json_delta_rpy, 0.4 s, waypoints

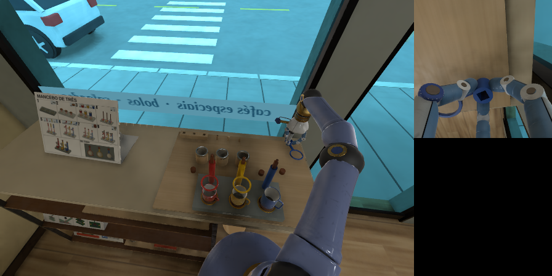R 670 -177 55, -1 0 -100, 77 -64 0, 18, tips 0 -17 145, 15 9 145, -15 9 145. Base. Camera 21 161 698, 69 9 -72, 12 -99 0

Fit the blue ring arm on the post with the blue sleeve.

{"arm": {"position": {"x": -19.6, "y": 7.6, "z": 91.8}, "rotation": {"roll": 0.0, "pitch": 0.0, "yaw": -0.5}, "grip": 0.02, "thumb": {"thumb_x": 0.0, "thumb_y": 20.0, "thumb_z": -11.0}, "index": {"index_x": -25.0, "index_y": -14.0, "index_z": -17.0}, "middle": {"middle_x": 25.0, "middle_y": -14.0, "middle_z": -17.0}}, "base": {"forward": 0.0, "left": -0.1, "turn_left": 0.0}}
